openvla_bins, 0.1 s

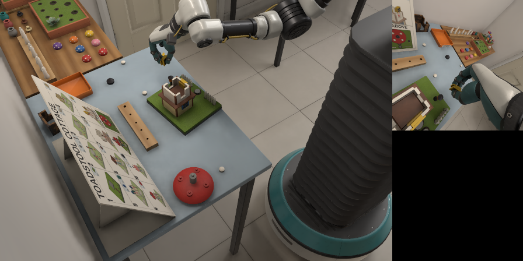R -101 -226 1115, 2 60 80, -91 -32 27, 8, tips 15 35 124, 23 58 126, 6 58 125, -10 42 56, -22 42 51. Base. Camera 1684, -2 -60 -80

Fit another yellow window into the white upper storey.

135 137 117 128 136 138 0 128 128 128 128 128 128 128 128 128 128 128 128 128 128 128 128 128 128
